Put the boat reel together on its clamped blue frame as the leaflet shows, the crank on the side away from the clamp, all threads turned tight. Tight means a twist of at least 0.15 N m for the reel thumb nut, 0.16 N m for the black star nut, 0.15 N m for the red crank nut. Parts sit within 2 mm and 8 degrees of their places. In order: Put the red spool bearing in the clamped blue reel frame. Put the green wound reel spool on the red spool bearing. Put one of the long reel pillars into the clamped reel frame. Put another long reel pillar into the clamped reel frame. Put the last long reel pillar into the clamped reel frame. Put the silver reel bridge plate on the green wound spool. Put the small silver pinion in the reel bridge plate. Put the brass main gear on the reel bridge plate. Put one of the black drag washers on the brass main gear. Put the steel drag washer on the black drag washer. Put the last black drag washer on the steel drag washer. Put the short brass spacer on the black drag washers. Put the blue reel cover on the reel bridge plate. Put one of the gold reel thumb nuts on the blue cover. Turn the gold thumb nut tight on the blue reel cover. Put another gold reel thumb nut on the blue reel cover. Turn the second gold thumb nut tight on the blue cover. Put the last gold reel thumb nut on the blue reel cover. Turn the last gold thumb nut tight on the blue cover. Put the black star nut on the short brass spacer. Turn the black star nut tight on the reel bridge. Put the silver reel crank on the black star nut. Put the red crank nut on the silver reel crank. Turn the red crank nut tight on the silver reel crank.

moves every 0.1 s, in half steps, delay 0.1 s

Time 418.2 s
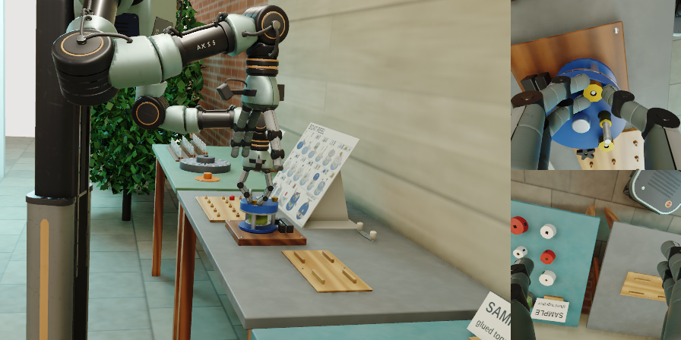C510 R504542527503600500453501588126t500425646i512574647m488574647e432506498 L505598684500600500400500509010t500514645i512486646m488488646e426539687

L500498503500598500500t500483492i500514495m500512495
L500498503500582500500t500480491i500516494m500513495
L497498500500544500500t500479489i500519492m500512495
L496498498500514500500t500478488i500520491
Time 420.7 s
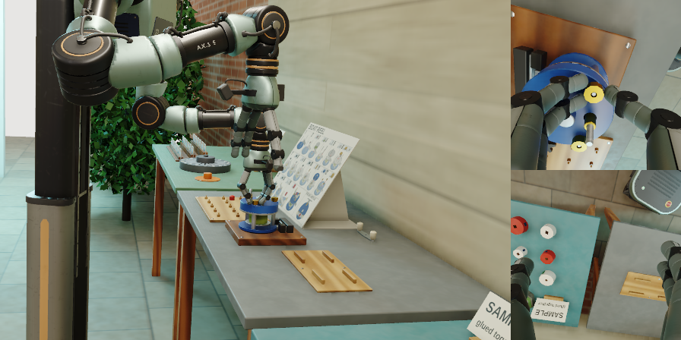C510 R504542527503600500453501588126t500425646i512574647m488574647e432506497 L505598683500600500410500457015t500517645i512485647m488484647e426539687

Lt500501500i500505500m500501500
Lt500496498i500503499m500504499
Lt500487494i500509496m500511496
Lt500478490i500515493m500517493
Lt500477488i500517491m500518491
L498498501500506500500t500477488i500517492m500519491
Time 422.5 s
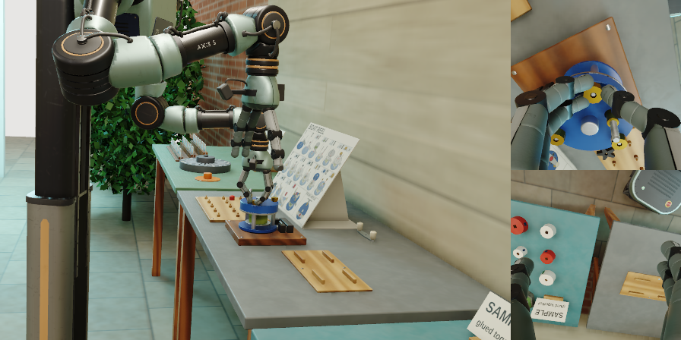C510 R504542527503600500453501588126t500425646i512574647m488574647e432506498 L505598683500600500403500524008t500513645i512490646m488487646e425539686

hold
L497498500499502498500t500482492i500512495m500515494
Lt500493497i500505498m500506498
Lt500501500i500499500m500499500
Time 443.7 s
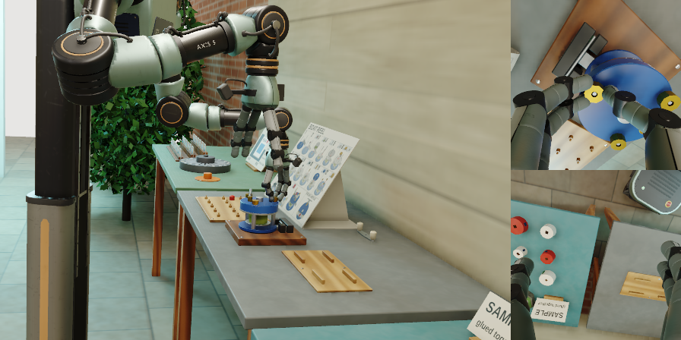C510 R504542527503600500453501588126t500425646i512574647m488574647e432506497 L520598698500600500434500425009t500515645i512489645m488488647e441537699

L499498498500538500500
L499498498500540500500
L497498500500542500500
L497498500500540500500
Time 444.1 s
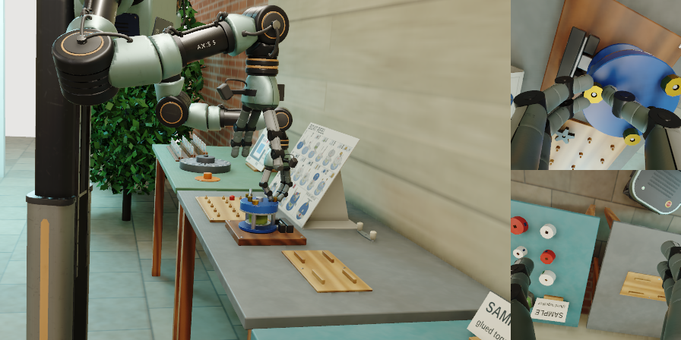C510 R504542527503600500453501588126t500425646i512574647m488574647e432506497 L520598697500600500416500445008t500514645i512489645m488488646e440537699

L498498501499540498500
L497498500499542498500
L497498500500542500500
L499498498500538500500
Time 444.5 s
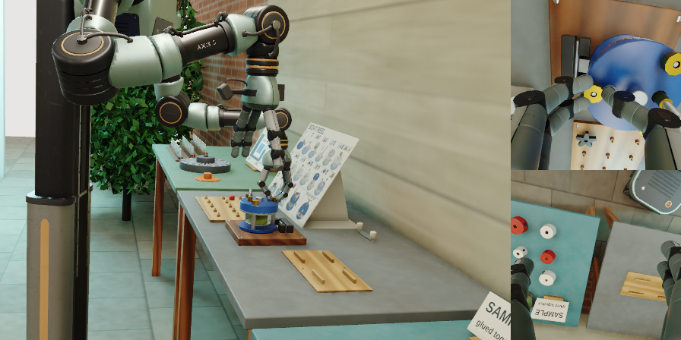C510 R504542527503600500453501588126t500425646i512574647m488574647e432506497 L520598698500600500404500471009t500514645i512489645m488488646e440537699

L499498498498526501500
hold
hold
Lt500484493i500512495m500512494
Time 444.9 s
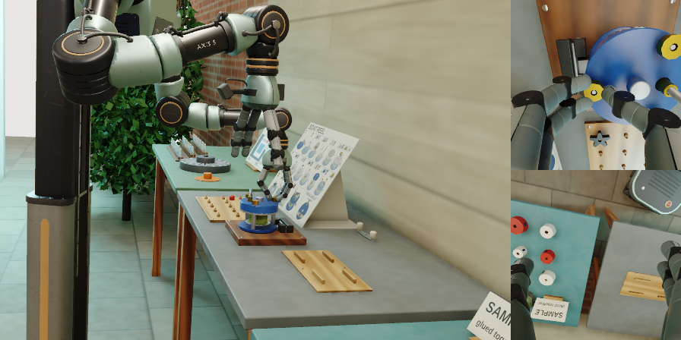C510 R504542527503600500453501588126t500425646i512574647m488574647e432506497 L520598698500600500401500486008t500514645i512487646m488490646e440537699

L499498498500494500500t500494498i500504499m500504499
L500498497500468500500t500501500i500499500m500499500
L500498497500438500500t500502500i500498500m500498500
L500498497500422500500t500503500i500497500m500497500
L500498497500422500500t500497499i500502500m500503499
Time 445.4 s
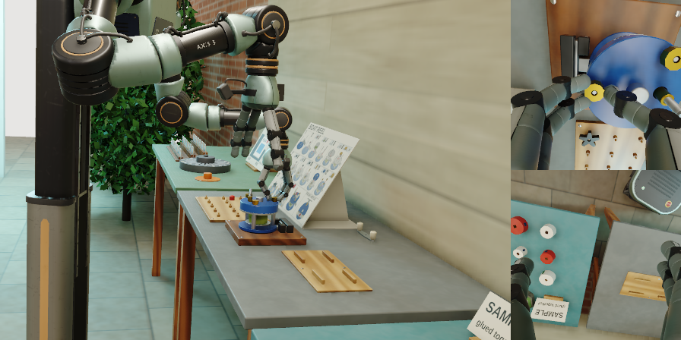C510 R504542527503600500453501588126t500425646i512574647m488574647e432506497 L520598698500600500406500465013t500517645i512486646m488488647e440537699

L499498498500450500500t500487495i500509497m500511496
Lt500479491i500515495m500518493
L498500501499496498500t500478489i500516493m500521491
L498498501499502498500t500481491i500512495m500519492
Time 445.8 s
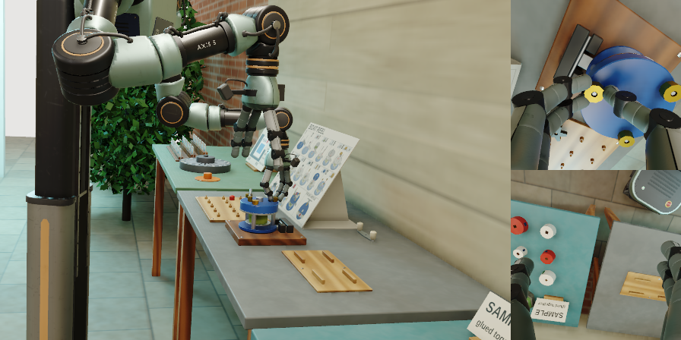C510 R504542527503600500453501588126t500425646i512574647m488574647e432506497 L520598697499600500425500434010t500515645i512488645m488487647e441537699

L499498498500516500500t500479490i500513495m500520491
L499498498500530500500
L499498498500538500500t500482491i500511495m500518492
L499498498500540500500t500481490i500513494m500519491
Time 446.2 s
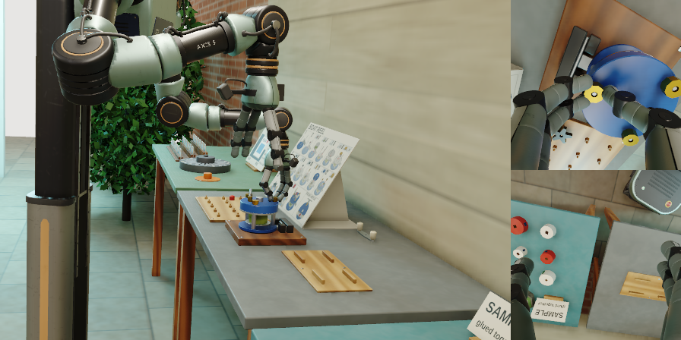C510 R504542527503600500453501588126t500425646i512574647m488574647e432506497 L520598697500600500418500442009t500514645i512488645m488488647e441537699

L497498500500542500500t500479490i500514494m500520491
L497498500500542500500
L497498500500540500500t500480490
L499498498500540500500
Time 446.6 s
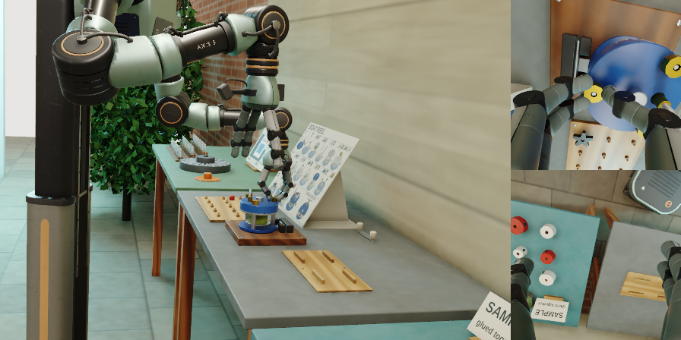C510 R504542527503600500453501588126t500425646i512574647m488574647e432506497 L520598698500600500405500468009t500514644i512489645m488488646e440537699

L499498498499540498500
L497498497499540498500i500516493m500516492
L498498494500526500500
L498498494m500513493
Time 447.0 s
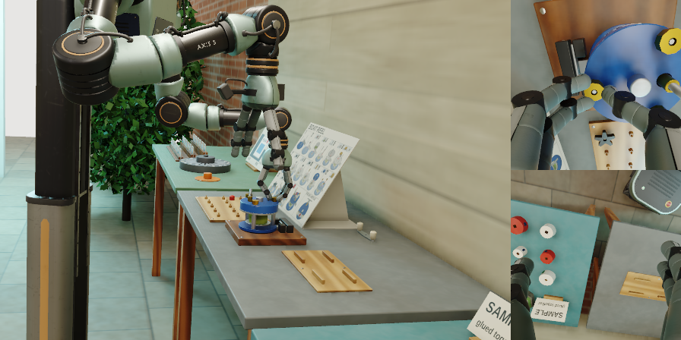C510 R504542527503600500453501588126t500425646i512574647m488574647e432506497 L520598698500600500400500495008t500514644i512487646m488492646e440537699

L498498494498502501500
hold
hold
Lt500485493i500514494m500509496
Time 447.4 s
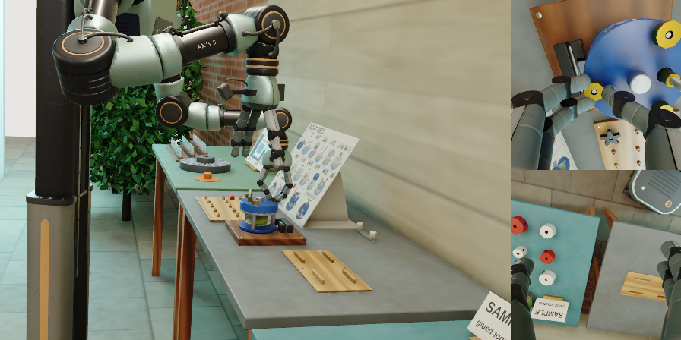C510 R504542527503600500453501588126t500425646i512574647m488574647e432506497 L520598698500600500400500500008t500514644i512486646m488492645e440537699

L499498496500492500500t500495498i500505499m500503499
L499498496500452500500t500501500i500499500m500499500
L499498496500408500500t500502500i500498500m500498500
L501498494499384498500t500503500i500496500m500497500
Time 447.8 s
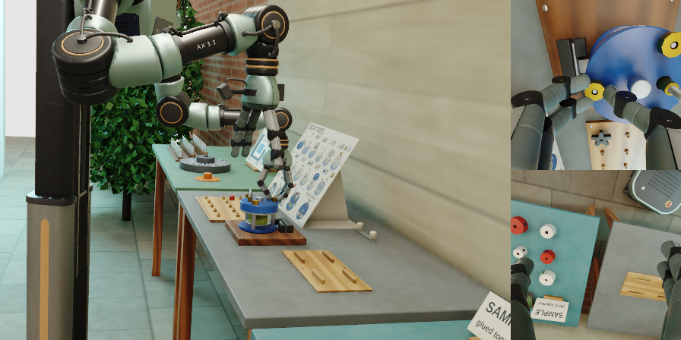C510 R504542527503600500453501588126t500425646i512574647m488574647e432506497 L520598698500600500402500479011t500516645i512486646m488490646e440537699

L502498496499386498500t500498499i500502499m500502499
L499498498500426500500t500488496i500509497m500511496
L497498500500468500500t500480492i500516495m500518493
Lt500478490i500516494m500521491
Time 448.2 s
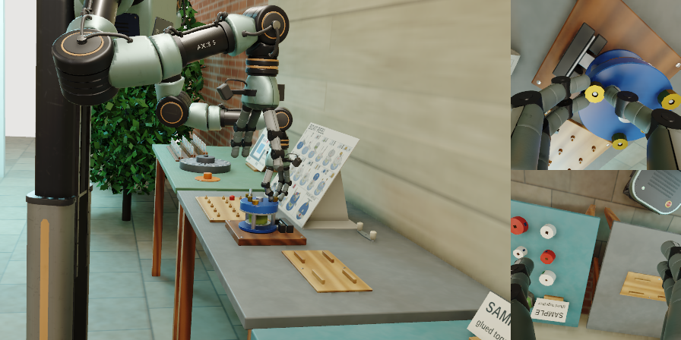C510 R504542527503600500453501588126t500425646i512574647m488574647e432506497 L520598698500600500434500425012t500516645i512488645m488487647e441537699

L500498500500502500500t500485494i500509497m500516494
L500498500500516500500t500486494i500508497m500515494
L500498497500530500500t500484492i500510496m500515493
L500498497500538500500t500482491i500512495m500517492
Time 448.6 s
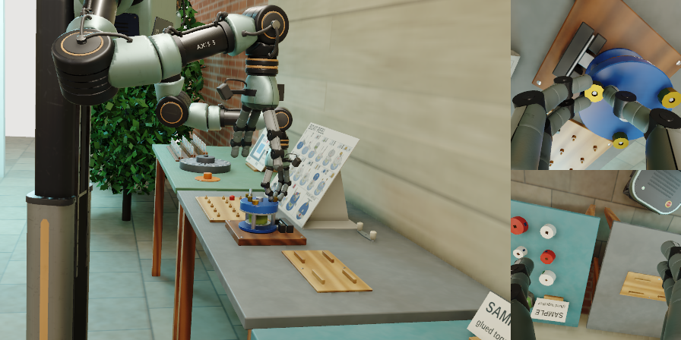C510 R504542527503600500453501588126t500425646i512574647m488574647e432506497 L520598698500600500430500429010t500515645i512488645m488489646e441537699

L500498497500540500500t500480490i500514494m500519492
L500498497499542498500
L497498497499542498500m500518492
L497498497500542500500
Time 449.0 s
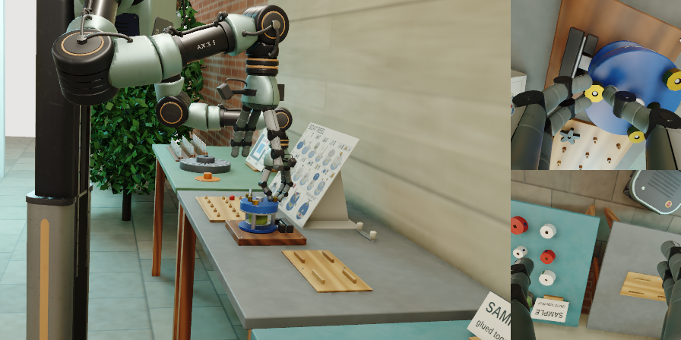C510 R504542527503600500453501588126t500425646i512574647m488574647e432506498 L520598698500600500413500451009t500515644i512488645m488489646e440537699

L497498497498542501500
L497498497498544501500
L497498497499540498500
L499498496499526498500i500517493m500515493
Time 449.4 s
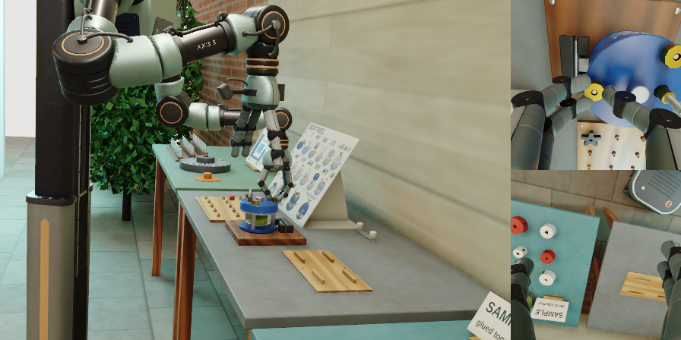C510 R504542527503600500453501588126t500425646i512574647m488574647e432506498 L520598698500600500402500478008t500515644i512487646m488492646e440537699

hold
Li500518492m500512494
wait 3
Lt500482492i500515494m500510495
L498498494500502500500t500486494i500513495m500508497
L499498496t500490496i500509497m500505498
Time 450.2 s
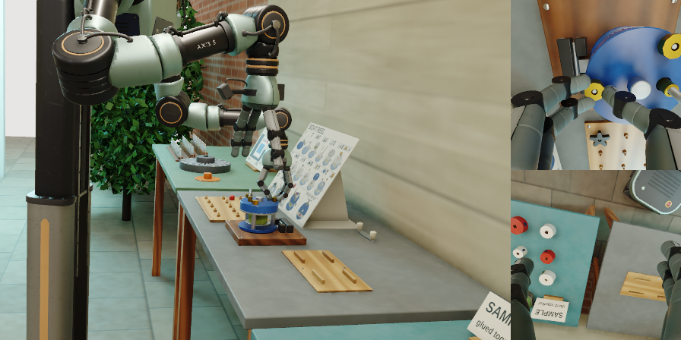C510 R504542527503600500453501588126t500425646i512574647m488574647e432506497 L520598698500600500401500485008t500514644i512486646m488493646e440537700

Lt500497499i500503499m500502499
L497498497t500501500i500499500m500499500
Lt500502500i500498500m500498500
Lt500503500i500498500m500497500
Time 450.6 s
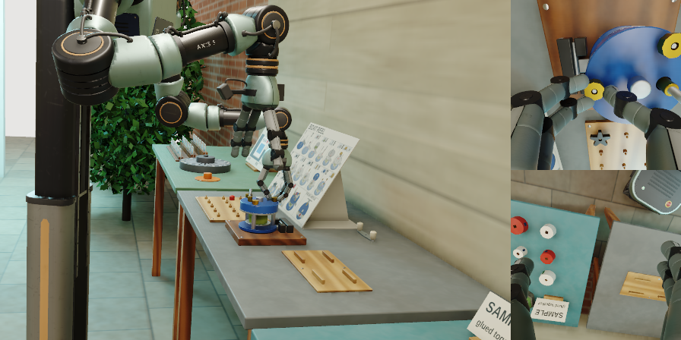C510 R504542527503600500453501588126t500425646i512574647m488574647e432506497 L520598698500600500401500486011t500516645i512484646m488491646e440537700

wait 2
L499498498t500498500
Lt500501500i500497500m500496500
Lt500502500i500496500m500489500
Lt500504501i500497500m500488500
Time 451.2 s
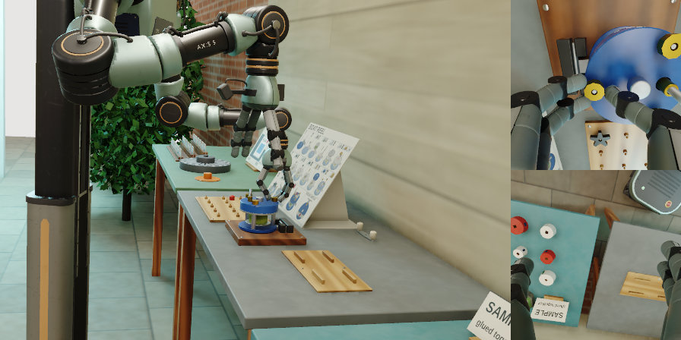C510 R504542527503600500453501588126t500425646i512574647m488574647e432506497 L520598698500600500401500486016t500518645i512482646m488487646e440537700

Lm500489500
L497498503m500497500
Lt500501500m500501500
Lt500501500
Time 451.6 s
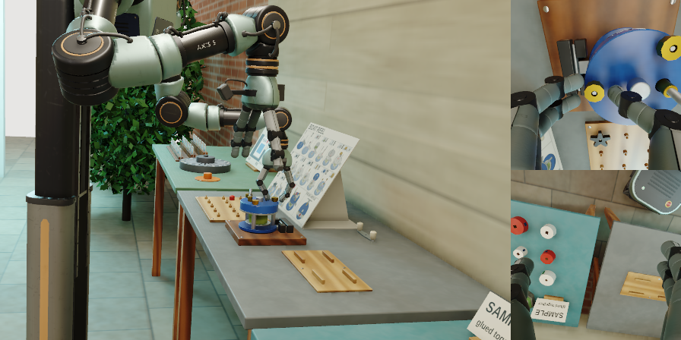C510 R504542527503600500453501588126t500425646i512574647m488574647e432506497 L520598698500600500401500486026t500521645i512480646m488477646e440537700

Li500499500
hold
L498496501
L496476501500496500500
L490456503500490500500m500499500
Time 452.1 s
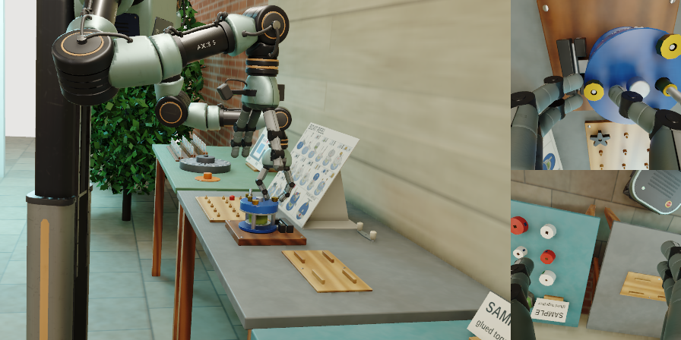C510 R504542527503600500453501588126t500425646i512574647m488574647e432506497 L520597698500600500401500486026t500522645i512479646m488479646e440537700

L469448510500470500500m500500501
L450450515500450500500m500499500
L437464518498436501500t500497499i500502500m500502500
L436480517498434501500t500499500i500501500m500502500
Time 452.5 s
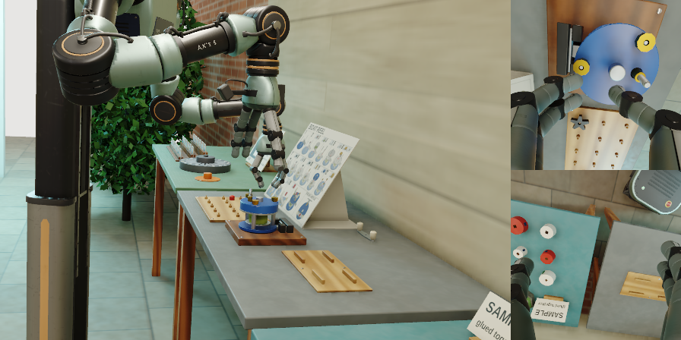C510 R504542527503600500453501588126t500425646i512574647m488574647e432506497 L513587700501600500408501461026t500522645i512479646m488478646e435536705

L439504517498438501500t500497500i500502500m500502500
L447526515500444500500t500494498i500504499m500504499
L466540510500462500500t500501500i500500501m500500501
L484542503500482500500i500499500m500499500
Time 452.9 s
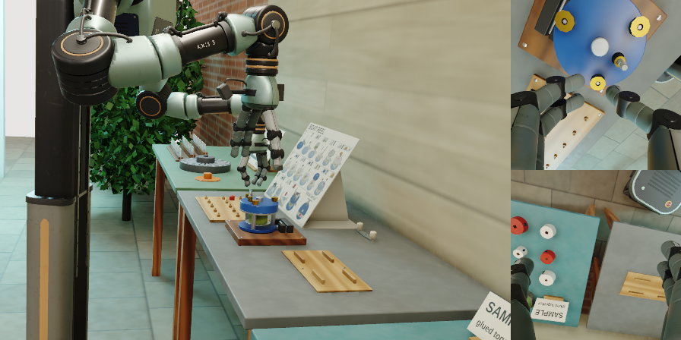C510 R503542527503600500453501588126t500425646i512574647m488574647e432506497 L501589703500600500432500426019t500517644i512482646m488481646e424533713

L494528499
Lt500502501i500499500
L498500501
hold
L498500501
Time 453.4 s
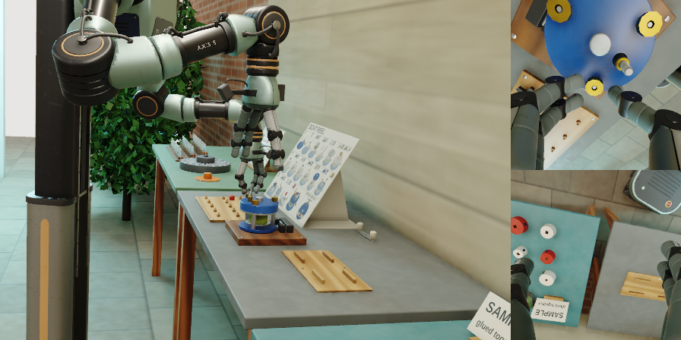C510 R504542527503600500453501588126t500425646i512574647m488574647e432506498 L500594703500600500435500424024t500521646i512480646m488480646e421533712

L500512500
L500522500
L500518500
hold
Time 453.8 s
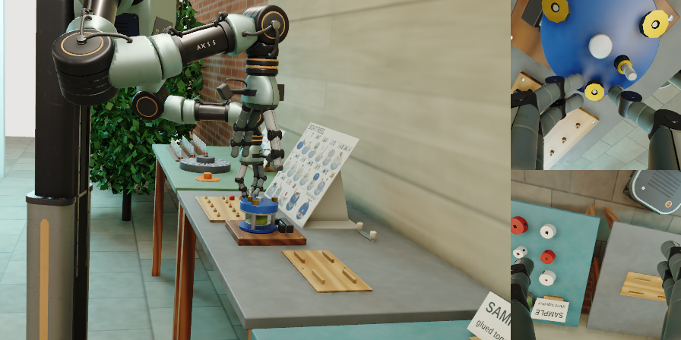C510 R504542527503600500453501588126t500425646i512574647m488574647e432506498 L501597703500600500435500424024t500521646i512480647m488480646e422534711

hold
Lt500495500i500504500m500503500
Li500505500m500504500
L497500500t500495500
Lt500495500i500505500m500504500
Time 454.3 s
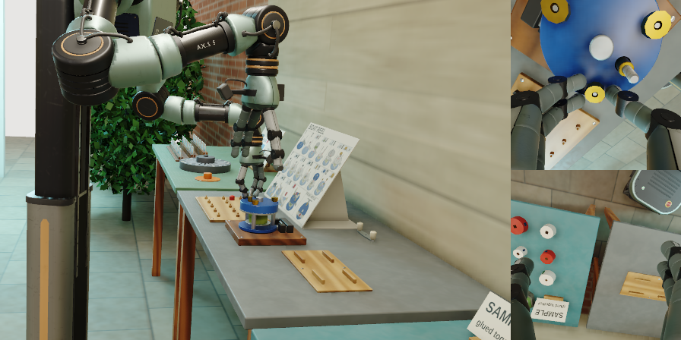C510 R504542527503600500453501588126t500425646i512574647m488574647e432506498 L501598703500600500435500424018t500518646i512483647m488482646e422534710

Lt500500499i500505500m500504500
Lt500501500i500505500m500504500
Li500505500m500499500
Lt500494498i500503499m500503499
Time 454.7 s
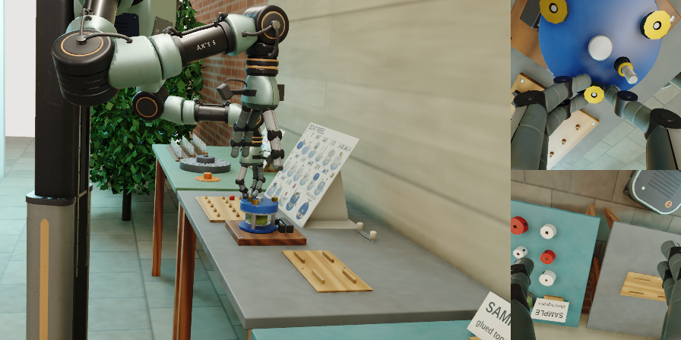C510 R504542527503600500453501588126t500425646i512574647m488574647e432506498 L501598703500600500435500424014t500517646i512488647m488485647e422534710

Lt500484494i500508496m500509496
Lt500478490i500513494m500515494
L498498501500504500500t500483493i500510495m500512496
L498498501500516500500i500511495
L500498500500530500500t500484493m500513495
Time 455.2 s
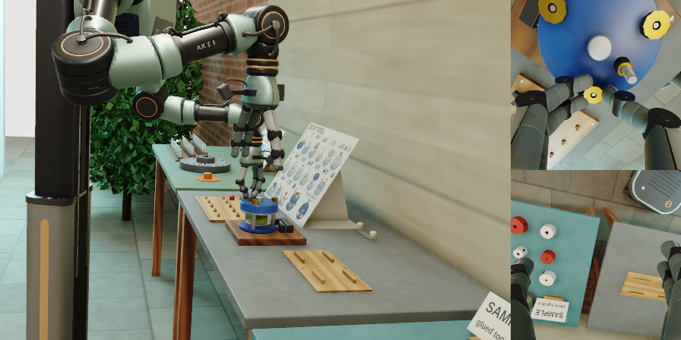C510 R504542527503600500453501588126t500425646i512574647m488574647e432506498 L501598703500600500434500425010t500514645i512489646m488485646e422534710

L500498500500538500500i500512495
L498498501500540500500t500483492
L498498501499542498500t500482491i500512495m500514494
L498498501499540498500t500480490i500513494m500515494
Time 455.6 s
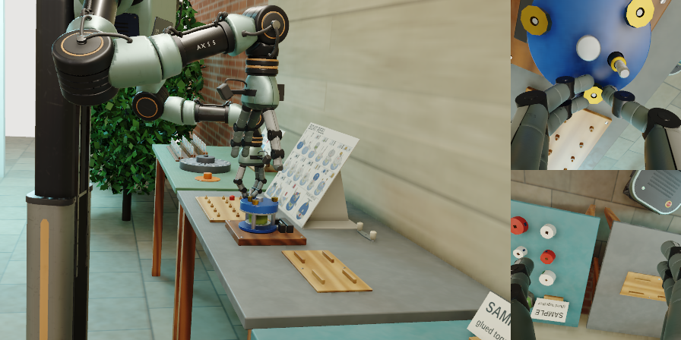C510 R504542527503600500453501588126t500425646i512574647m488574647e432506498 L500598703500600500418500442009t500514645i512490646m488486646e422534710

L498498501500540500500t500478489i500514493m500516493
L498498501500540500500
L498498501500542500500
L498498501500538500500t500479489
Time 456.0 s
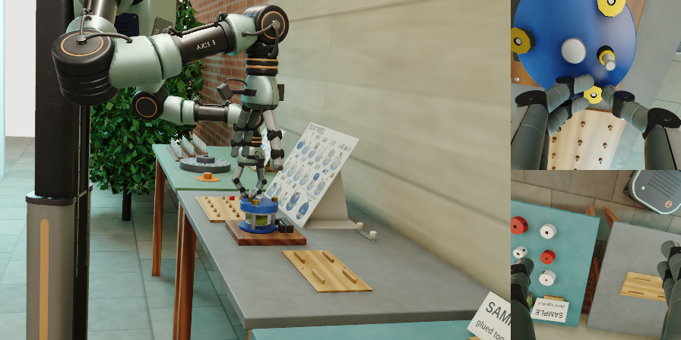C510 R504542527503600500453501588126t500425646i512574647m488574647e432506498 L500598703500600500405500468008t500514645i512490645m488487646e421534710

L498498501500526500500
hold
hold
Lt500483492i500512495m500511495
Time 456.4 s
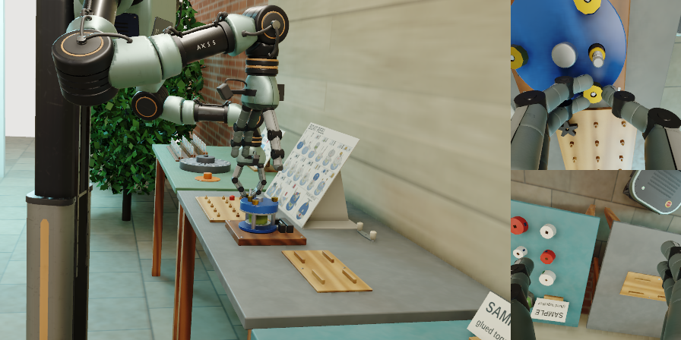C510 R504542527503600500453501588126t500425646i512574647m488574647e432506498 L500598703500600500401500485009t500514645i512489646m488487646e421534710

L500498500500494500500t500494498i500504499m500504499
L500498500500454500500t500501500i500499500m500499500
L502498499500410500500t500502500i500498500m500498500
L501498502500386500500t500503500i500496500m500497500
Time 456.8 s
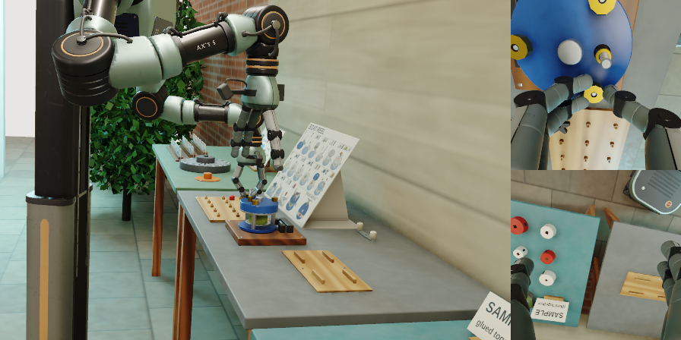C510 R504542527503600500453501588126t500425646i512574647m488574647e432506498 L500598703500600500406500465011t500516645i512489646m488486646e421534710

L501498502500388500500t500501500i500498501m500499500
L498498501500428500500t500491497i500506499m500506499
Lt500481493i500513496m500513496
Lt500476489i500518493m500518493
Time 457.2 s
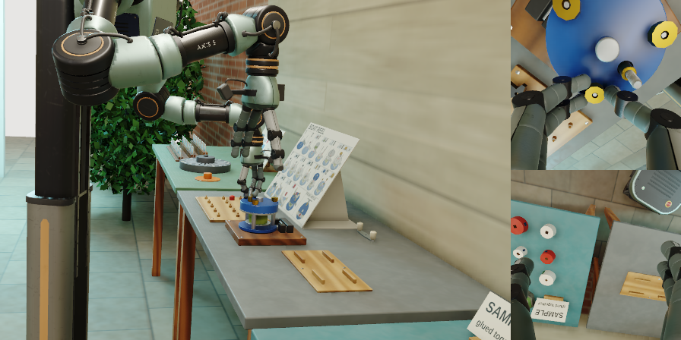C510 R504542527503600500453501588126t500425646i512574647m488574647e432506498 L501598703499600500446499416012t500516645i512488646m488485646e422534710

L498500501502502499500i500515493
L498500501502516499500m500518492
L498498501499532498500i500513494
L498498501499540498500
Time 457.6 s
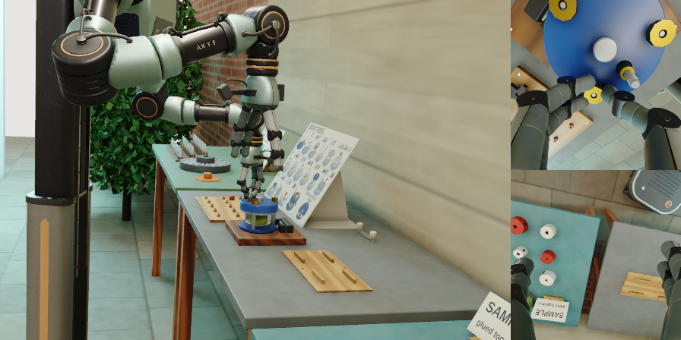C510 R504542527503600500453501588126t500425646i512574647m488574647e432506498 L501598703500600501440500420008t500514645i512491645m488486646e422534710

L498498501500540500500
L498498501500540500500
L497500503500542500500
L495498504500542500500t500479489i500503499m500521491
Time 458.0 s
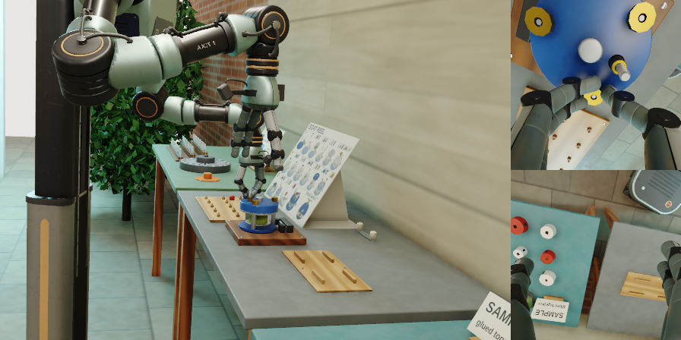C510 R504542527503600500453501588126t500425646i512574647m488574647e432506498 L501598702500600500420500439005t500513645i512498642m488485646e422534710

L495498507500542500500i500499501
L497500505500542500500t500479489i500495503m500522490
L497500505500538500500m500520491
L498500507501524502500
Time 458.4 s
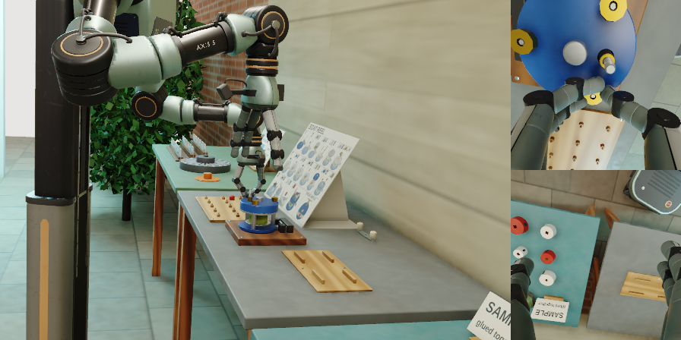C510 R503542527503600500453501588126t500425646i512574647m488574647e432506497 L500597702501600500406500465004t500513644i512500641m488484647e421534710

L499502506501510502500m500524489
L499502506
hold
Lt500484492m500519492
Lt500495498i500499501m500507498
